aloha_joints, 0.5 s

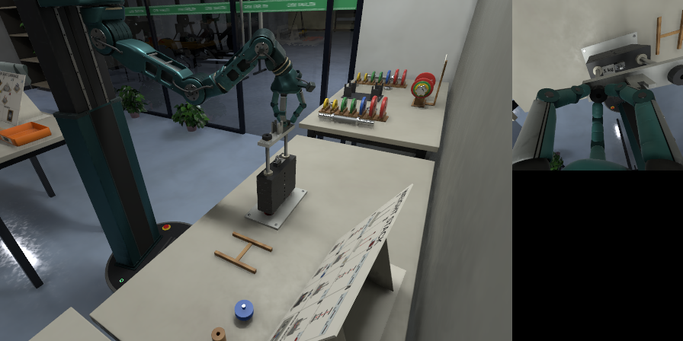R joints 2 57 72 20 -93 155, 672 16 301, 0 -1 -100, -86 -51 0, 26, tips 0 -22 151, 19 11 152, -18 11 151. Torso joints 660. Base. Camera 858 -841 636, -28 81 -51, 95 30 -4
[0.035, 0.991, 1.252, 0.348, -1.625, 2.698, 0.18, 0.000, -0.022, 0.151, 0.019, 0.011, 0.152, -0.018, 0.011, 0.151, 0.660, 0.000, 0.000, 0.000]

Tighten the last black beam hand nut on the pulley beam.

[0.044, 1.095, 1.250, 0.400, -1.647, 2.613, 0.47, 0.000, -0.042, 0.152, 0.037, 0.021, 0.152, -0.037, 0.021, 0.152, 0.660, 0.000, 0.000, -0.001]
